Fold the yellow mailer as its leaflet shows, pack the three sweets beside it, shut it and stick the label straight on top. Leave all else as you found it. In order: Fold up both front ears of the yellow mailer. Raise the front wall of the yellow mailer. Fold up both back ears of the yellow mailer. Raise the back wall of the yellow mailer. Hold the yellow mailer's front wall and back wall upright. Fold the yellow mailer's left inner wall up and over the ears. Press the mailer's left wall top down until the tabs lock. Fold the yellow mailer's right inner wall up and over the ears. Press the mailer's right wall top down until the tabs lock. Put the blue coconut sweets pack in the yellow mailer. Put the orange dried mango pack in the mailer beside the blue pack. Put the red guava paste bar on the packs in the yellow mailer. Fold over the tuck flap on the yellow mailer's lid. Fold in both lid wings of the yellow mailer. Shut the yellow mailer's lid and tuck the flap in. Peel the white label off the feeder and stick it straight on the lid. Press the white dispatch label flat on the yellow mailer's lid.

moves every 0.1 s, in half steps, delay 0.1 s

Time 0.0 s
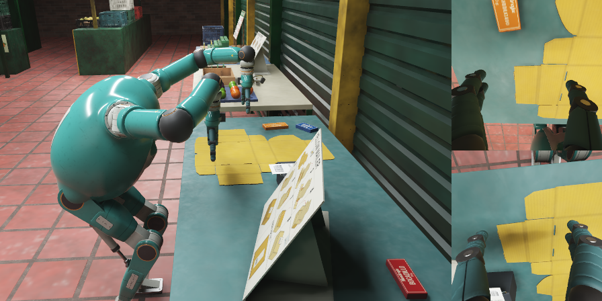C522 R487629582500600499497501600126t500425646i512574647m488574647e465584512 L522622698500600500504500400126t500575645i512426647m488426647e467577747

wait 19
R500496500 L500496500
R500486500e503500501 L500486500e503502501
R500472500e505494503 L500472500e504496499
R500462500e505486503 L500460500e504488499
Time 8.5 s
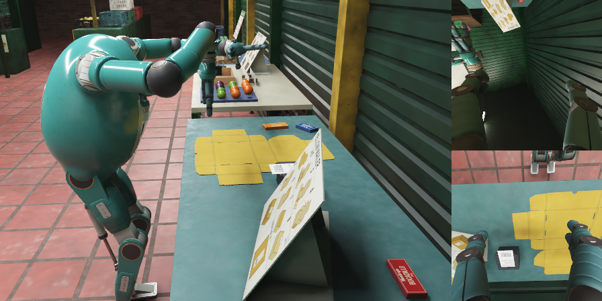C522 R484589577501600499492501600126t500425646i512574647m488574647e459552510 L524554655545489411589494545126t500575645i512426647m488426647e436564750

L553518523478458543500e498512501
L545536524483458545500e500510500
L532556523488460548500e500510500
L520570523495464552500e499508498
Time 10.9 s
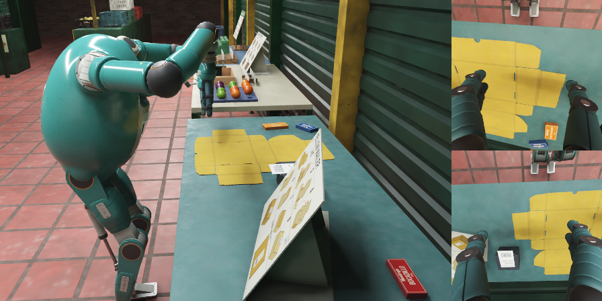C522 R484589577500600499492501600126t500425646i512574647m488574647e459552510 L475620677505599487492513599126t500575645i512426647m488426647e436571750

hold
hold
hold
R496538508504500501500t500503500i500497500m500497500e491498490 L500524500t500497500i500503500m500503500
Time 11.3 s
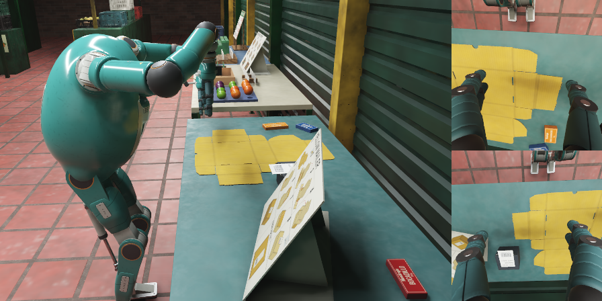C522 R484589577500600499492501600126t500425646i512574647m488574647e459552510 L474620678503599488493512599126t500575645i512426647m488426647e436571750

R492576515508500500500t500512500i500489500m500489500e487514485 L500542500t500488500i500512500m500512500
R491592518508500500500i500488500m500488500e490534487 L499538498t500488500i500512500m500512500
R493588517510500499500t500510499i500489499m500489499 L501520497t500490500i500511500m500511500
R493586517510500499500t500507499i500490499m500490499 L502514499t500493500i500511500m500511500
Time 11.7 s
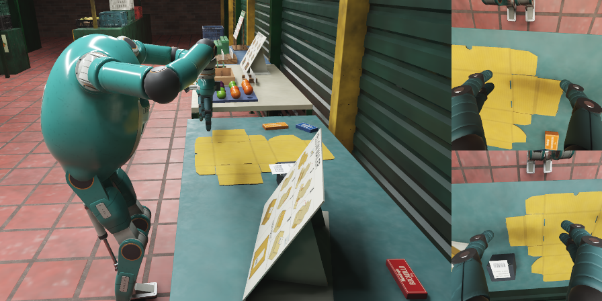C522 R483604580500600504492496600109t500436646i512562647m488562647e458555508 L474627677503599488493512599109t500563646i512438647m488438647e436574749

R490582516508500500500t500506500i500489500m500489500e492556496 L498514501t500494500i500511500m500511500
R492572513506500500500t500506500i500488500m500488500 L498514501t500495500i500511500m500511500
R493564513506500500500t500506500i500487497m500487497 L500514500t500494499i500511498m500511498
R496552508506500498500t500508500i500488493m500488493 L500514500t500493500i500511494m500511494
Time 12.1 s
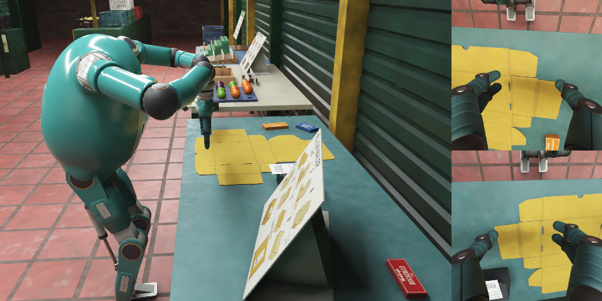C522 R481622584500599510492490599084t500445645i512546646m488546646e456568507 L474630677503599488493512599085t500555646i512453646m488453646e435576749

R497544505504500499500t500508500i500486485m500486485 L500514500t500492499i500512488m500512488
R499532503t500509498i500488487m500488487 L500512500t500491498i500512486m500512486
R499526503t500509494i500491492m500491492 L500512500t500491495i500511490m500511490
R500520500t500509490i500497497m500497497 L500514500t500491491i500503495m500503495
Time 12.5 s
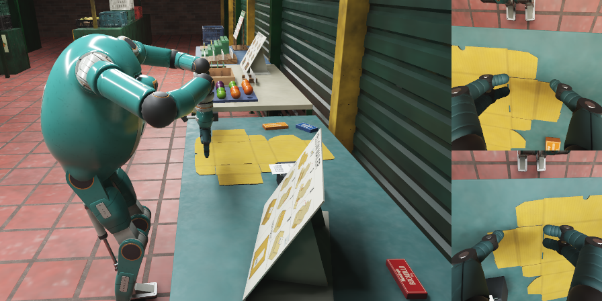C522 R481630585501599512492488599056t500456643i512530631m488530631e455572507 L474633677503599488493512599058t500544643i512469632m488469632e435577749

R500518500t500511487i500498499m500498499 L500516500t500489488i500503499m500503499
R500518500t500511490 L500514500t500489489
R500518500t500509499i500496499m500496499 L500514500t500492496i500502499m500502499
R500516500t500495505i500499500m500499500 L500512500t500496503i500507498m500507498
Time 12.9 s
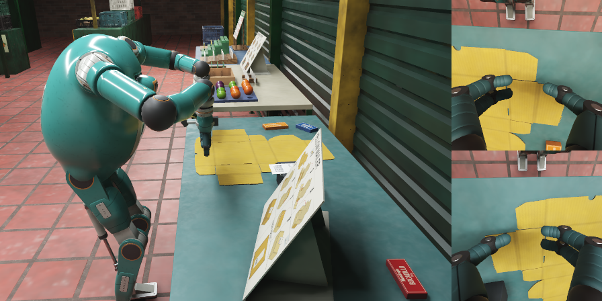C522 R480634585501599512492488599040t500470631i512527630m488527630e454574508 L474636678503599488493512599042t500531631i512472631m488472631e434579749

R500518500t500498499 L500512500t500504502i500501500m500501500
R500518500t500501496 L500514500t500501497
R500518500t500504495i500501500m500501500 L500514500t500499496i500497501m500497501
R500518500t500503498 L500514500t500497497
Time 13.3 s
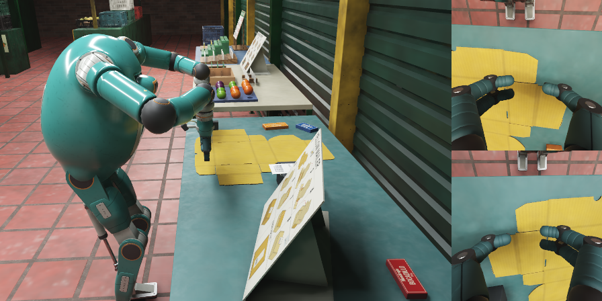C522 R480638585501599512492488599041t500469630i512527630m488527630e454576508 L474639678503599488493512599041t500531631i512473631m488473631e434581749

R500518500t500506497i500496499m500496499 L500514500i500502499m500502499
R500518500t500501500i500501500m500501500 L500514500i500499500m500499500
R500518500 L500514500i500499500m500499500
R500518500i500502501m500502501 L500514500
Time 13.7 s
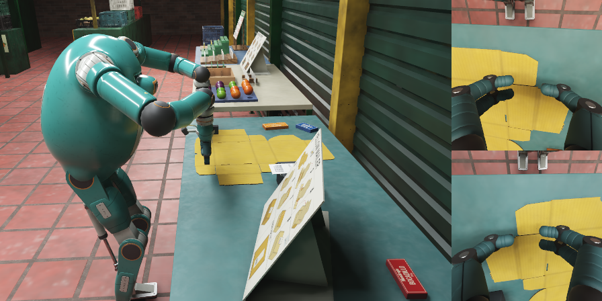C522 R480641585501599512492488599037t500472629i512526630m488526630e454578508 L474642677503599488493512599039t500529629i512473630m488473630e433582748

R500516500 L500512500
R500516500 L500512500
R500518500 L500514500
R500520500 L500514500
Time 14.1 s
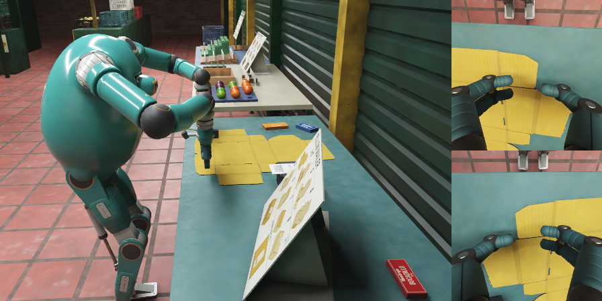C522 R480645585501599512492488599040t500471630i512528631m488528631e453580508 L474645678503599488493512599040t500529629i512472630m488472630e433584748

R500516500 L500514500
R500508500
hold
hold
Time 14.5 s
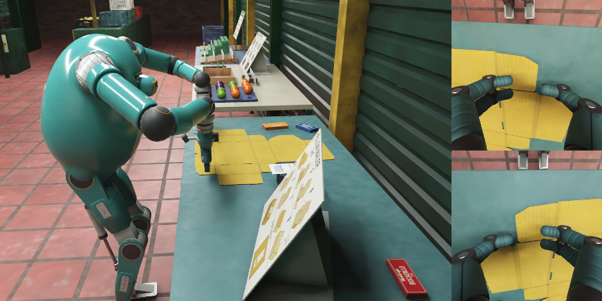C522 R480648585501599512492488599040t500471630i512528631m488528631e453581509 L474647678503599488493512599040t500529629i512472630m488472630e433585748

R500522500 L500520500
R499540498 L500538500
R499540498 L498540501
R502524499 L498526501
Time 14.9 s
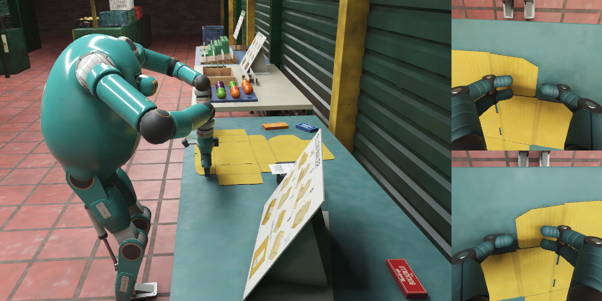C522 R480654584501599512492488599040t500471630i512528631m488528631e452585509 L474653678503599488493512599040t500529629i512472630m488472630e432587747

R500512500 L500512500
hold
hold
R498502507 L502502493
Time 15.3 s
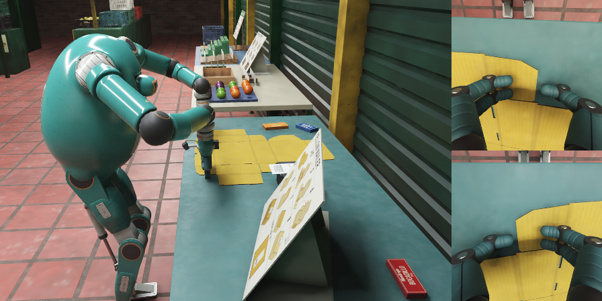C522 R481655584501599512492489599039t500472628i512528631m488528631e452585509 L474654678503599489493512599040t500529629i512472630m488472630e432588747

R498498515t500499502 L502500485t500500501
R500498519 L501500483
R499500517 L501500483
R499502511t500500501 L500500487t500500501
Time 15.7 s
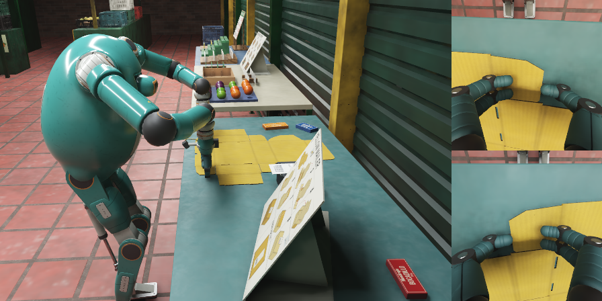C522 R480654587501599511492489599041t500470630i512528631m488528631e453586511 L474654675503599489493511599041t500530629i512472630m488472630e433589746

R499502509t500502501 L501502491498500501500
R500496506t500504501 L500496494t500496500
R500492506t500505500 L500492494
R499492504t500506499 L500492494t500494499
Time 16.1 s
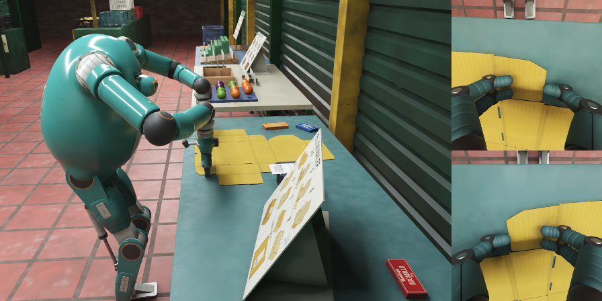C522 R480653588501599511492489599044t500467632i512528631m488528631e454586512 L474653675502599489493511599044t500533631i512472630m488472630e434589745

Rt500507498 Lt500493499
Lt500492498
Rt500508497
R500498506t500509496 L500496494t500492497
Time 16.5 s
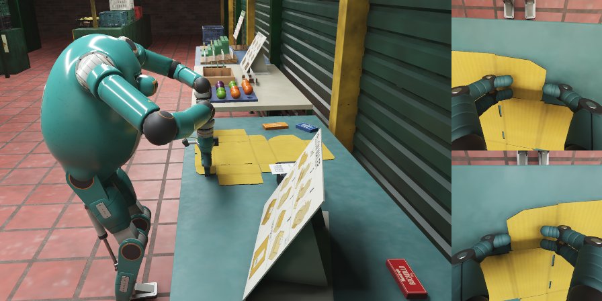C522 R480653588501599511492489599043t500467632i512528631m488528631e454586511 L474653675503599489493511599043t500532631i512472630m488472630e434589745

R499484509 L500484492t500491497
R497468511504500501500t500509496 L501468489496500499500t500491496
R497458518506500500500t500510496 L501458483t500490496
R497456524506498500500t500510496 L501456475494500500500t500490496
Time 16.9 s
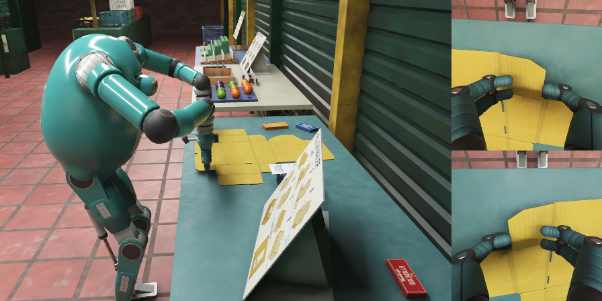C522 R480647588501599513493487599042t500469630i512528631m488528631e454583511 L474647674503599488492512599042t500531630i512472630m488472630e435586746

R498456534506498500500t500510496 L502456466t500490496
R496460541 L502460458494502500500t500490496
R496466549504500501500t500508498 L502468451
R496476554t500505500 L502476447t500494500
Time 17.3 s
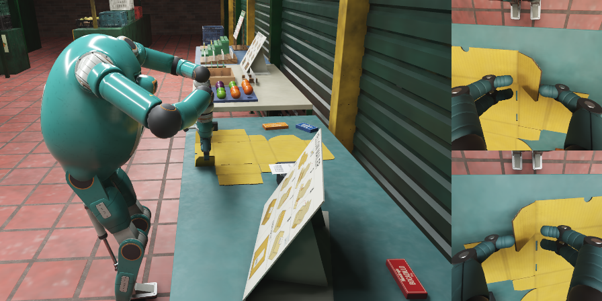C522 R480638595501599515492485599034t500477625i512528631m488528631e459581515 L475638667503599485493515599034t500523625i512472630m488472630e440585742

R494484561t500502502 L504484440t500498502
R495492564503500501500t500499503 L505492434t500501503
R494502563509500501500t500496504 L503502436491500499500t500504504
R495512558520500502500t500495504 L503512442479500498500t500505504
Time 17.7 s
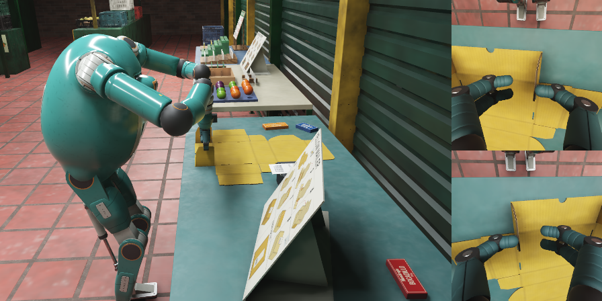C522 R479636609500598518492482598032t500479627i512528631m488528631e465584525 L476636654503598482493518598032t500521626i512472630m488472630e447588733

R495522544541500504500t500494504 L501522456458500498500t500506504
R497530530558498505500t500494503 L501530470442500497500t500506503
R498538521553500502500t500495502 L502538479448500495500t500505502
R500546521538500501500t500496501 L502546479463500495500t500504501
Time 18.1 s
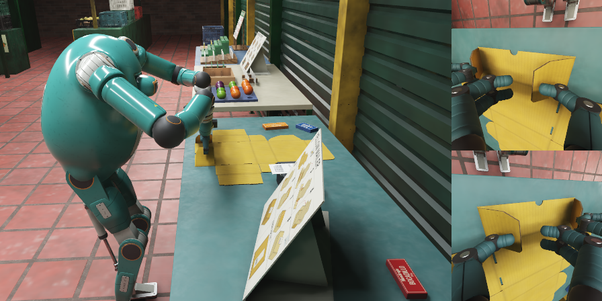C522 R478641616497589546492454588038t500473630i512528631m488528631e458591520 L476641646504589454494546589038t500527630i512472630m488472630e440595737

R501538516516500499500 L503538482
R501524510502500499500t500498500 L503524491498500501500t500502500
R499514504 L501514496504500501500
R499504498496500499500 L500506500504500501500
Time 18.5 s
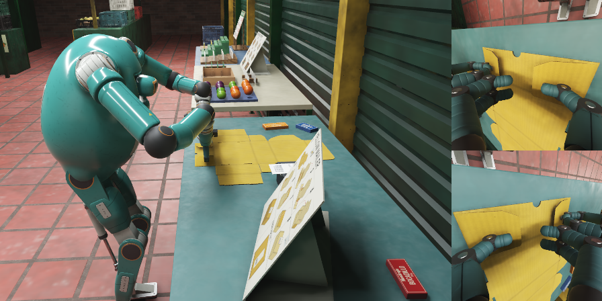C522 R478647619497584555492445583041t500470630i512528631m488528631e452598518 L476647643506584446495554584041t500530630i512472630m488472630e433601738

R500478481481500500500t500500499 L499478517517500501500t500501500
R503450463468502497500t500505500i500496500m500496500 L497450539532498501500t500495500i500504500m500504500
R505450455460504485500i500495500m500495500 L498450549543496491500t500494499i500510500m500510500
R502476451456506472500t500508500i500495500m500495500 L496476549548494479500i500505500m500505500
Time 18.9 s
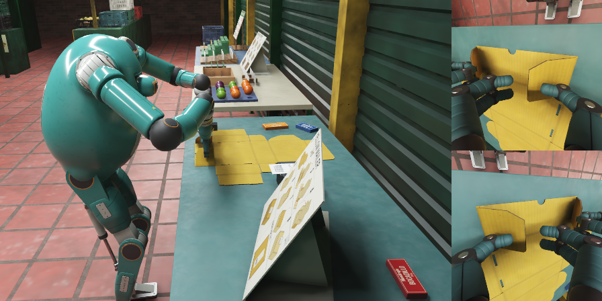C522 R479640613502593537491463593034t500473630i512525631m488525631e458590519 L476640650508593464494536593034t500526630i512476631m488476631e439593738

R505496455460508458500t500503500i500495500m500495500 L497496545546492465500t500497499i500505500m500505500
R508506458468510449500t500502500i500495500m500495500 L500504542539490457500t500498500i500503500m500503500
R507512462471510448500t500502500i500496500m500496500 L502510539535490451500t500498500i500503500m500503500
R506510465474508449500t500503499 L502510535534492454500t500497500
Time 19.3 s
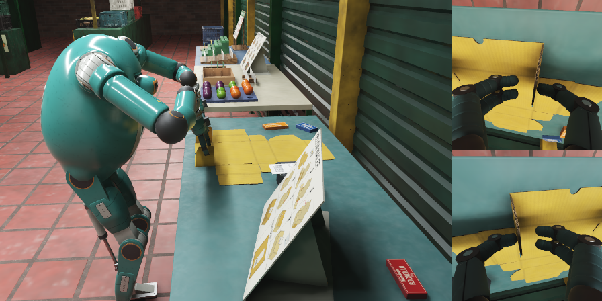C522 R481641603536592511491492599025t500477630i512519631m488519631e460589521 L477640660538592494494509599025t500523630i512481630m488481630e442592737

R504506480484506467500t500501499i500499500m500499500 L500506521522494470500t500500499
R502502493494502487500t500502498i500497499m500497499 Lt500497499i500503499m500503499
R502500499t500502500i500499500m500499500 Lt500497500i500501500m500501500
Rt500502499i500498499m500498499 Lt500497499i500502499m500502499
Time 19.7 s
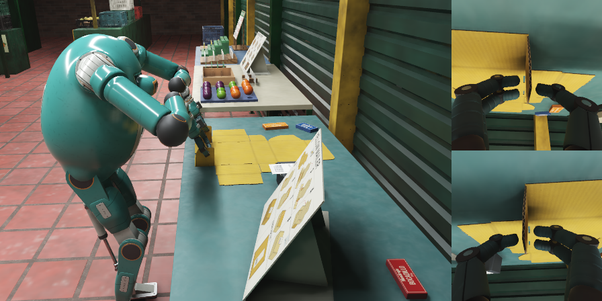C522 R482641600550586504492500600020t500480629i512517630m488517630e460591523 L477641663550587504492500600022t500521629i512483630m488483630e442594735

R500496500499500504500t500496501i500506500m500506500 Lt500500501i500499500m500499500
R503472503500500515500t500490501i500511500m500511500 L501500497t500500501
R512448513500500527500 L503498497t500497501i500503501m500503501
R526452538506498534500 L503498497t500495500i500504501m500504501
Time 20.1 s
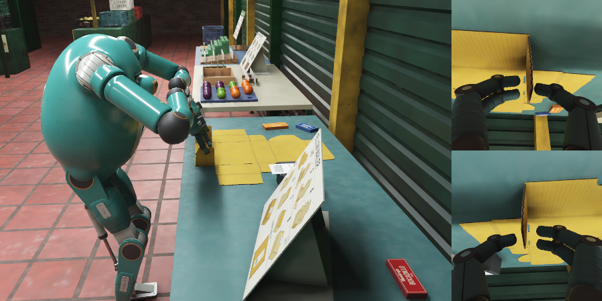C522 R483635601541591504492499600035t500473630i512526630m488526630e463587524 L477641662550587504492500600019t500519630i512483630m488483630e442594734

R539470565515494535500t500498500 Lt500495500i500504501m500504501
R549492585521494533500 L500502500t500496500i500505500m500505500
R559506595523494528500 Lt500497500i500505500m500505500
R565524593524494524500 Lt500497500i500506500m500506500
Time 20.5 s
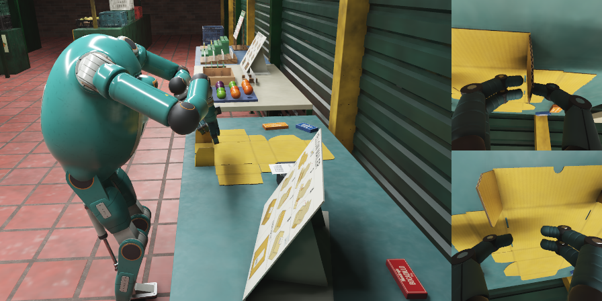C522 R492633618517597517490484598040t500471630i512528630m488528630e469586535 L478641662550587504492500600008t500514630i512489631m488489631e443594734

R567536588523496520500 Lt500496500i500505500m500505500
R569550579519498515500 Lt500496500i500506500m500506500
R566558570518498511500 Lt500496500
R546560546513498507500 Lt500498498i500503498m500503498
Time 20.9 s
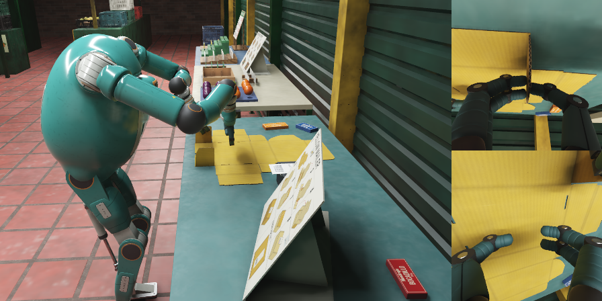C522 R506642636503595532491469594040t500471630i512528630m488528630e472591550 L478641662550587504492500600000t500511630i512494632m488494632e443594734

R524558524507500502500 Lt500491493i500507494m500507494
R509552508 Lt500485488i500512491m500512491
R503540501 Lt500484488i500513491m500512491
R502522499 Lt500484488i500514491m500514491
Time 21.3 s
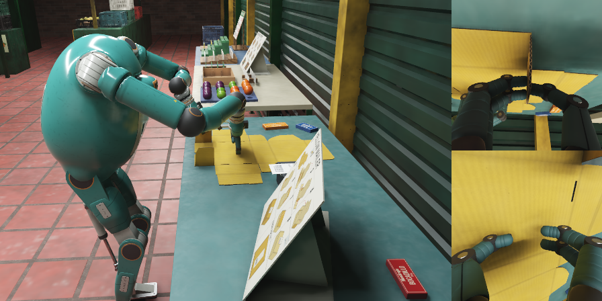C522 R509651639502594535491466594039t500471629i512528630m488528630e470596554 L478641662550587504492500600000t500509629i512495630m488495630e443594734

R499518498 Lt500484488
hold
hold
L513496502499500523500
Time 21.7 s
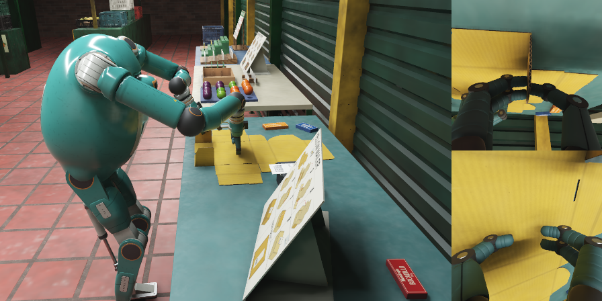C522 R509652639503594533491467594039t500472628i512528630m488528630e471595555 L478641662550587504492500600000t500509629i512495630m488495630e442594734

L524492503498500547500
Rt500498502 L532492503496500556500
L534494502496500556500
L539498503494500556500
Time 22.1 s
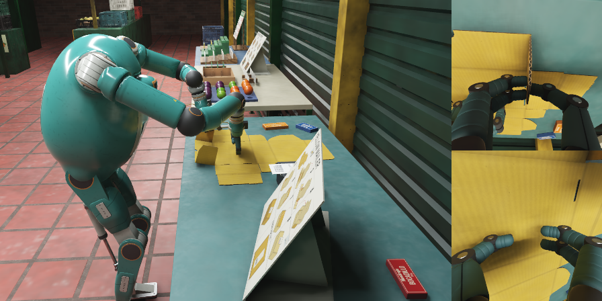C522 R509652639503594533491467594039t500472629i512528630m488528630e471595555 L482640662515599502493499600000t500509629i512495631m488495630e448588732

Rt500498502 L543502503494500556500
L547510504496500549500
Rt500498502 L549518504497500537500
Rt500497502 L549528504498500515500
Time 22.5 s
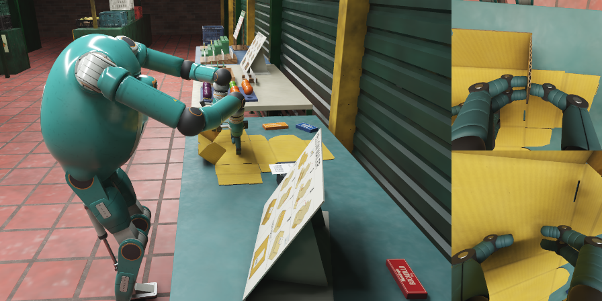C522 R509652639503594533491467594039t500472629i512528630m488528630e471595555 L489641663480598498493500600000t500509629i512495630m488495631e455586723

L547540504501500496500
L541550504502498480500
Rt500497502 L532554503502498474500
L519540500502500480500
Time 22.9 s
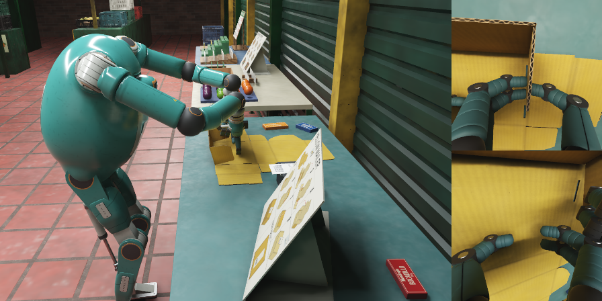C522 R509652639503594533492467594037t500473629i512526630m488528630e471595555 L497648664489599499493500600000t500509628i512494629m488495632e455589721

hold
Lt500484490i500514494m500515488
Rt500495502i500504501 L504510501501498497500
Ri500505501
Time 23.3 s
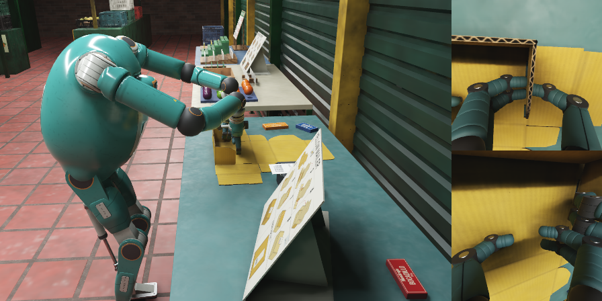C522 R509652639503594533492467594037t500472629i512525630m488528630e471595555 L498650664493600499493501600000t500509628i512494629m488495632e455589722

Rt500495502 L504510499
Ri500505501 L502502499500500500500
Rt500494502i500506501
hold
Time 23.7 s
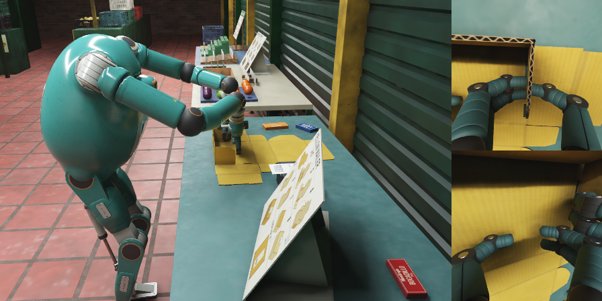C522 R509651639503594534492467594038t500472629i512527630m488528630e471595555 L498650664493600498493501600000t500509628i512494630m488495632e455589722

Ri500505501 Lm500515487
L502502499500500500500
Rt500494503i500505502
hold
Ri500503501
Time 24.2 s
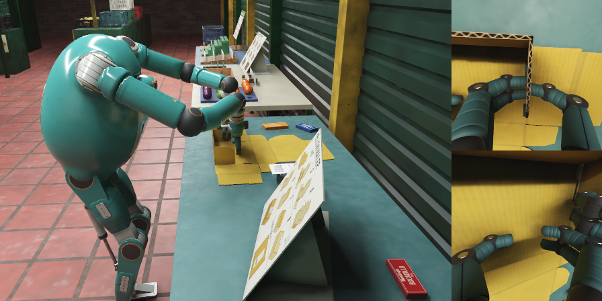C522 R509651639503594534492466594040t500471629i512529631m488528630e471595555 L498649664493600498493502600000t500509628i512494630m488495632e454589723

Lt500485491i500513493m500515489
Ri500502500 Lt500493496i500507497m500508494
Rt500494502 Lt500501500i500501500m500501500
Ri500501500 Lt500502500i500499500m500498500
Lt500503500i500497500m500497500
Lt500503500i500495500m500495500
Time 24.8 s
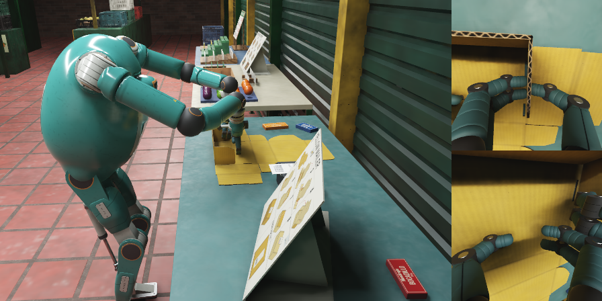C522 R509651639503594534492466594040t500471630i512529631m488528630e471595555 L498649664493600498493502600000t500512629i512493630m488495632e454589723

Lt500508500i500490500m500487499
Ri500502500 Lt500506500m500485499
Lt500503500m500485499
Lt500500501m500488500
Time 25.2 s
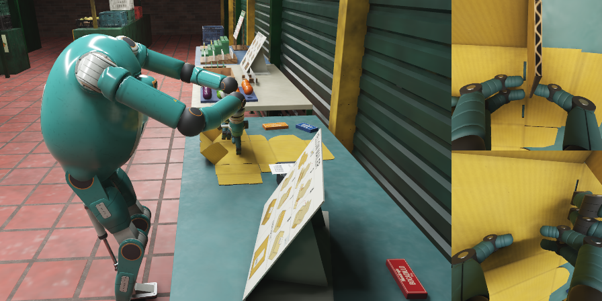C522 R510651639503594534492466594039t500471630i512527630m488528630e471595555 L498650665492600498494501600016t500518629i512485630m488487630e454589723

Lt500499501i500500501
R497502497 L516492499501498497500t500508501i500492500m500485499
R500478494500498500500t500495502 L535480506500498494500t500511501i500489500m500481499
R511466476496498499500t500498501i500503501 L560474519495498491500m500482499
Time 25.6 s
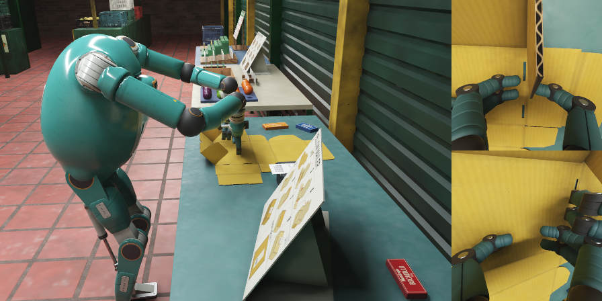C522 R510650638502594534493466594044t500467631i512528630m488528630e471594554 L499650665493600498494501600027t500522630i512480631m488476629e455589723

R519474448489496499500t500503498 L585474537491496490500m500487499
R532490421484496501500t500505498 L597488549489494493500t500502500m500493500
R555494399481498500500i500499500 L594508553491496497500t500501499m500505501
R558502398484500501500 L590522554492498496500m500510502
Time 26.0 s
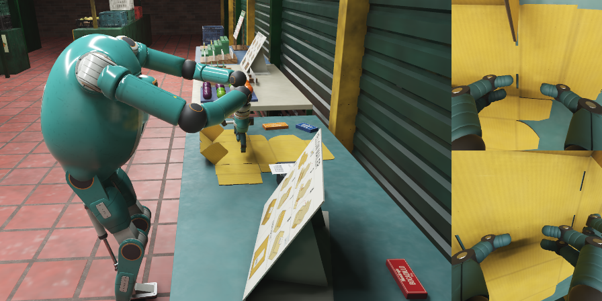C522 R515645628501596528493472596043t500469630i512530631m488528630e472590550 L514645671500600493494507600045t500529630i512473631m488461629e456585723

R558506403485500500500i500498499 L588526554494500495500
R556510409487500500500 L563532541497500497500m500506501
R555516414490500501500 L528534516
R555520414492500500500 L506532505
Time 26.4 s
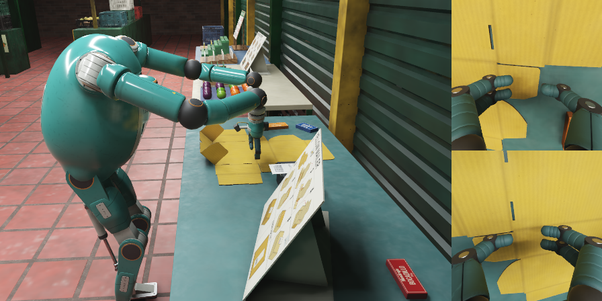C522 R529646604501599517493483598040t500471630i512528630m488528630e473585545 L532651682502599487493513599041t500529629i512472631m488471631e461585714

R554520416493500498500 L498526501
R538524440 L498516501
R517530474
R505532496498500501500 Lt500500501
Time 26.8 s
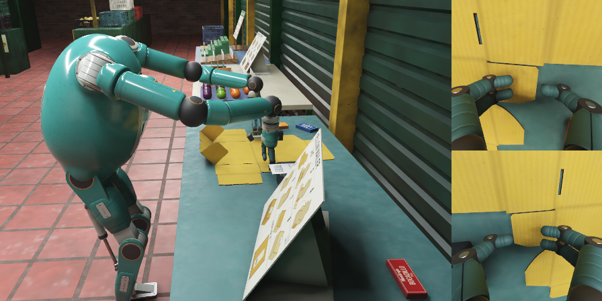C522 R538650590501599513493487599040t500471630i512528630m488528630e474584545 L532654682503599488493512599040t500529628i512472631m488472631e460586713

R501526502
R501514502 Lt500500502
hold
Lt500501502
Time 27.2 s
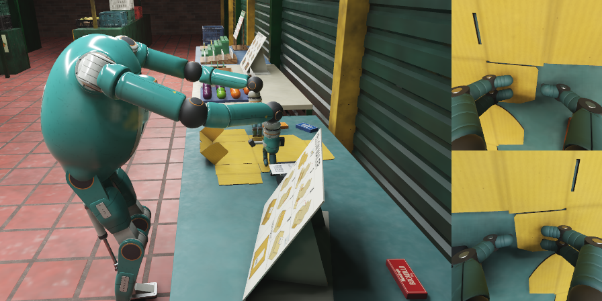C522 R539654589501599512493488599039t500472629i512528630m488528630e473586547 L532654683503599488493512599039t500528629i512472631m488472631e460586713

Lt500501502
Rt500499501
R497504505 L498504494t500501503
R492500509 L499500490
R492500513t500499501 L499500484t500501502
R495500516t500499501 L500502481
